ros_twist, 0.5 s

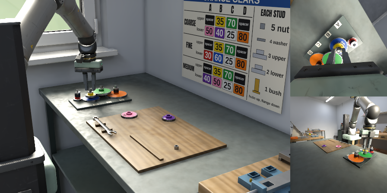R 504 -419 71, 0 0 -100, 61 79 0, 21. Base. Camera -875 54 506, 84 -45 -32, -48 -88 -1

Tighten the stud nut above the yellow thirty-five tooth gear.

twist: {linear: {x: 0.000, y: 0.000, z: -0.001}, angular: {x: 0.01, y: 0.01, z: 2.01}}
gripper: {position: 0.021}
cmd_vel: {linear: {x: 0.000, y: 0.000}, angular: {z: 0.000}}
